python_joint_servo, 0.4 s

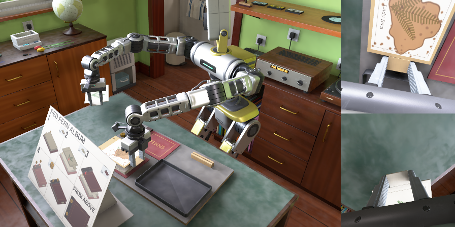R joints 100 27 -105 53 -77 87 -43, 592 -243 918, 0 1 -100, 92 -39 0, 39. L joints 104 18 -125 47 -59 79 -50, 603 212 901, 0 0 -100, -95 -33 0, 39. Torso joints 340. Base. Camera 979 1031 1718, -45 -70 -56, -84 54 1
right.servo_j([1.741, 0.480, -1.825, 0.919, -1.341, 1.522, -0.756])
right.gripper.move(0.039)
left.servo_j([1.823, 0.314, -2.180, 0.813, -1.023, 1.376, -0.869])
left.gripper.move(0.039)
torso.move(0.340)
base.move(0.000, 0.000, 0.000)

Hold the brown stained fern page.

right.servo_j([1.741, 0.479, -1.825, 0.918, -1.341, 1.523, -0.755])
right.gripper.move(0.030)
left.servo_j([1.859, 0.313, -2.167, 0.801, -1.018, 1.424, -0.875])
left.gripper.move(0.030)
